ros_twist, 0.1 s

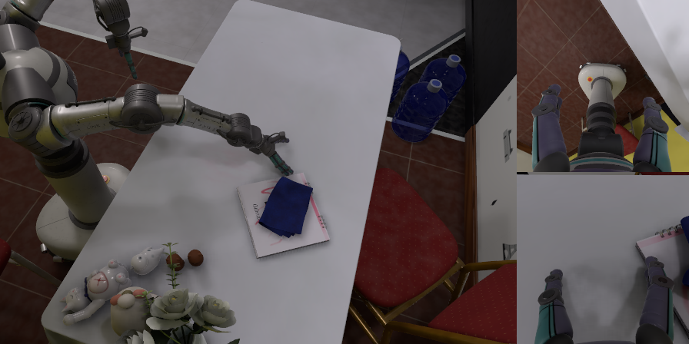R 556 -387 21, 70 -30 -65, -43 -90 -5, 83, tips 0 -50 96, 8 49 97, -8 50 96. L 271 16 105, 0 0 -100, 0 -100 0, 83, tips 0 50 96, 8 -49 97, -8 -49 97. Camera 177 -871 868, 28 47 -84, 89 -45 5

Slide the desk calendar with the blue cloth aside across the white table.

right_twist: {linear: {x: 0.003, y: -0.114, z: -0.004}, angular: {x: -0.09, y: -0.12, z: -0.18}}
right_gripper: {position: 0.083}
right_thumb: {thumb_x: 0.000, thumb_y: 0.000, thumb_z: 0.000}
right_index: {index_x: 0.000, index_y: 0.000, index_z: 0.000}
right_middle: {middle_x: 0.000, middle_y: -0.010, middle_z: 0.007}
left_twist: {linear: {x: 0.000, y: 0.000, z: 0.000}, angular: {x: 0.00, y: 0.00, z: 0.00}}
left_gripper: {position: 0.083}
left_thumb: {thumb_x: 0.000, thumb_y: 0.000, thumb_z: 0.000}
left_index: {index_x: 0.000, index_y: 0.000, index_z: 0.000}
left_middle: {middle_x: 0.000, middle_y: 0.000, middle_z: 0.000}
